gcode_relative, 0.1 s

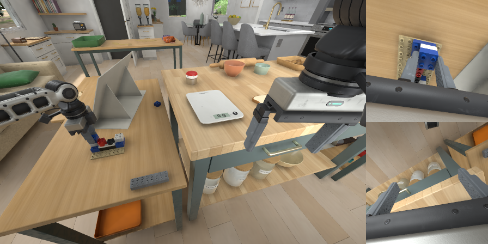R 291 -180 268, 0 0 -100, 0 100 0, 110. L 483 385 62, 0 0 -100, 96 28 0, 30. Base. Camera 124 2 462, 76 2 -65, 3 -100 0

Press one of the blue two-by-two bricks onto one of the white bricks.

T2 G91 G1 X-0.1 Y0.0 Z1.0 A0.0 B0.0 C0.0 S48.4
